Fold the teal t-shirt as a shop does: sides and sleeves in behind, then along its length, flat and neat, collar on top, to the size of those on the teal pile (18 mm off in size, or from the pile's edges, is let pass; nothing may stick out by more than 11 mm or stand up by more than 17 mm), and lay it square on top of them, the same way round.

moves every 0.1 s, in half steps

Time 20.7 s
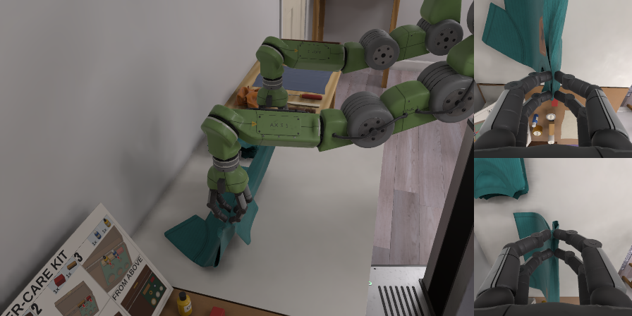C535 R520681553500600501596500472001t518491645i518508644m482508644r482493645e597621559 L489682454500600501596500471000t519508644i518492644m482492644r482509644e566620459

R479478507 L479476509
R483482507 L485480506
R493488505 L492488503
hold
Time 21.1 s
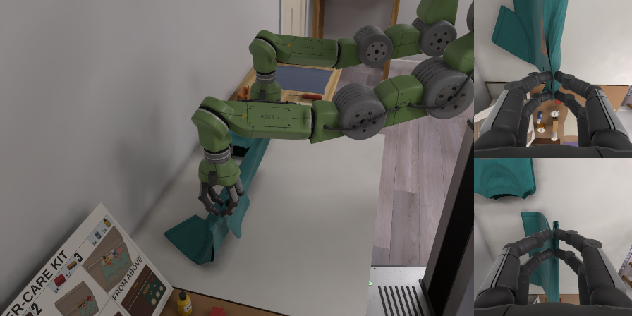C535 R516677555500600501596500472001t518491645i518508644m482508644r482493645e593619559 L485678455500600501596500471000t519508644i518492644m482492644r482509644e563616459

hold
hold
hold
hold
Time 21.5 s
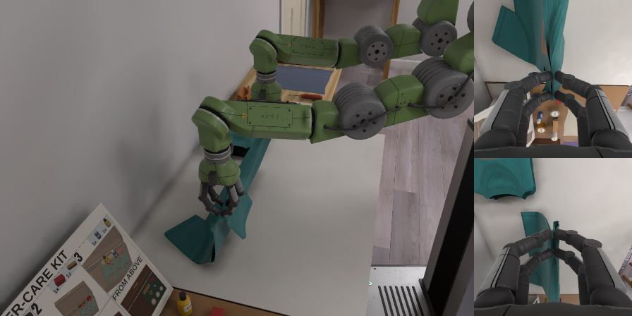C535 R516677555500600501596500472001t518491645i518508644m482508644r482493645e593619559 L485678455500600501596500471000t519508644i518492644m482492644r482509644e563616459

hold
hold
hold
hold
R502498500
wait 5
R506506501 L506502501
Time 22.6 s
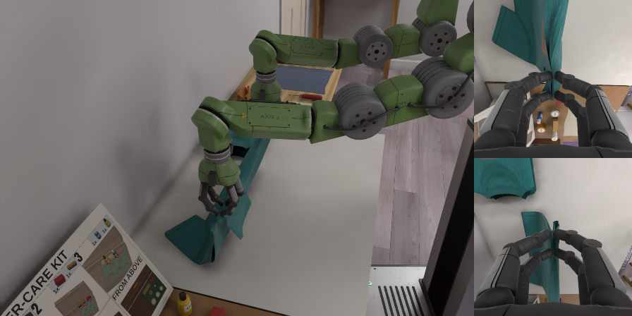C535 R516678555500600501596500472001t518491645i518508644m482508644r482493645e593619559 L485678455500600501596500471000t519508644i518492644m482492644r482509644e563616459

R508512499500500502500 L508510499500498502500
R510514498 L510514498
R512516498498500502500 L512516498500500502500
R514518496499502504500 L514516496501500504500e516524498
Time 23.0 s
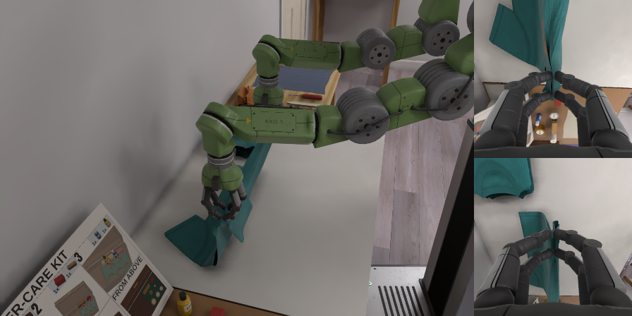C535 R518681554498600500596502471001t518491645i518508644m482508644r482493645e596621559 L487682455499600501596502471000t519508644i518492644m482492644r482509644e565618459

R514520498e514508500 L516518496501500504500e516528500
R514520498500500502500 L516518498501500504500
R516520496501500504500 L516518498
R519524495 L517524495500500502500
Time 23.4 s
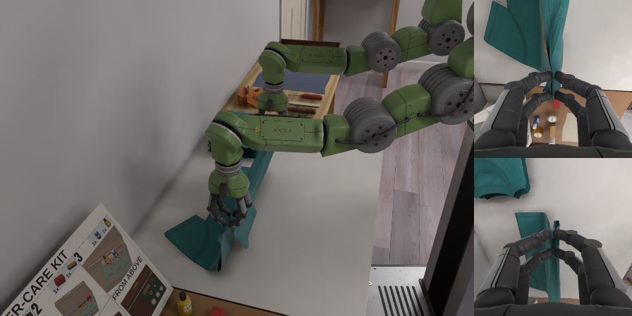C535 R520686553496600501596504471001t518491645i518508644m482508644r482493645e600624559 L490686454496600501596504471000t519508644i518492644m482492644r482509644e569624459

R519524495501500504500 L519522495501500504500
R521524495501500504500 L523524494501500506500
R525524494503500506500 L525524494501500506500
R527526492503500506500 L527526492501500506500
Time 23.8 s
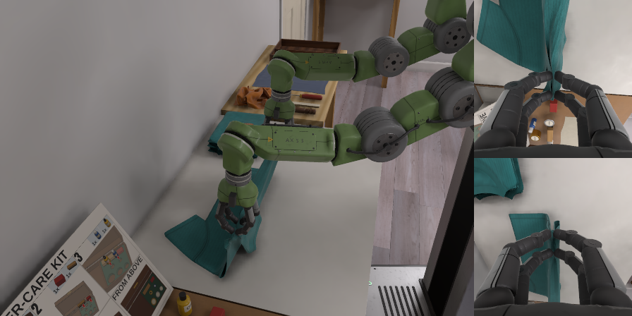C535 R525692552493600502595508471001t518491645i518508644m482508644r482493645e606627559 L494692453492600502596508471000t519508644i518492644m482492644r482509644e575630458

R529528492501500506500 L529526492501500506500
R531528491501500506500 L531528491501500506500
R533528491501500506500 L533530491501500506500
R537530490501500508500 L537530490503500506500
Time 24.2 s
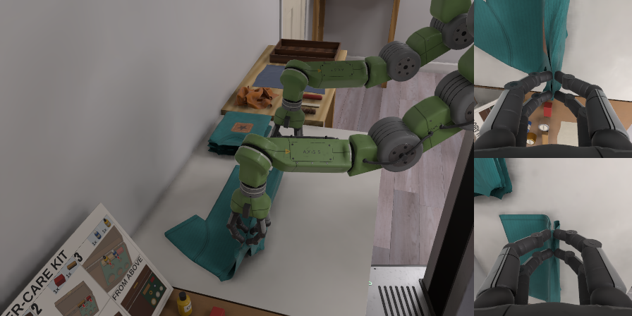C535 R531698550488599503595512471001t518491645i518508644m482508644r482492645e614631559 L501699451488599503595512471000t519508644i518492644m482492644r482509644e584637458

R539530490501500508500 L539530490503500508500
R541530490503500506500 L541530490501500508500
R541530490503500506500 L541530490501500506500
R541530488501500506500 L541530488503500506500
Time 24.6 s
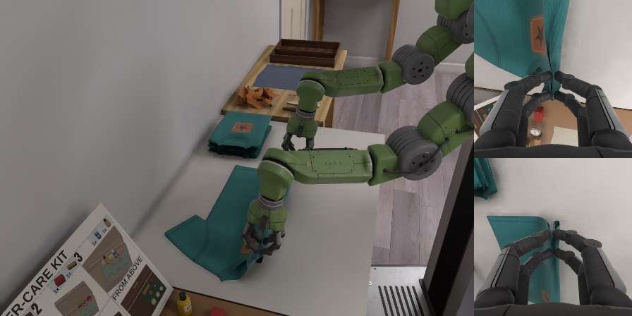C535 R540705547483598505594517471000t518491645i518508644m482508644r482492645e624635560 L509706448483598505594518472000t519508644i518492644m482492644r482509644e595643457

R541530488501500506500 L541530488503500506500
R543528487501500508500 L543528487501500506500
R543526487501500508500 L543526487501500506500m500540469
R543526487501500506500 L543526489501500508500
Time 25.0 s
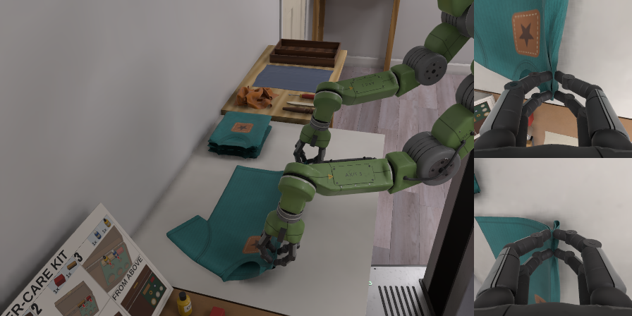C535 R548712544478597506593523472000t518491645i518507644m482508644r482492645e634637562 L518712445478597506593523472000t519508644i518492644m482492644r482509644e605647458

R541524490501500506500 L541524490501500508500
R541522490501500506500 L539522488501500506500
R539520488501500506500 L539520488501500506500
R537520490503500506500 L537518490503500506500
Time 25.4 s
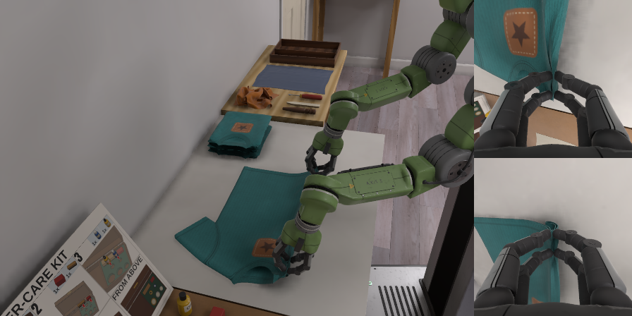C535 R557717542474596507592527472000t518491645i518507644m482508644r482492645e642638565 L526717443474596507592527472000t519508644i518492644m482492644r482509644e615650459

R535518491503500506500 L535516491503498506500r500460470
R533516491501500506500 L533514491
R531514491 L533514491501500504500
R529512492501500504500 L529512492
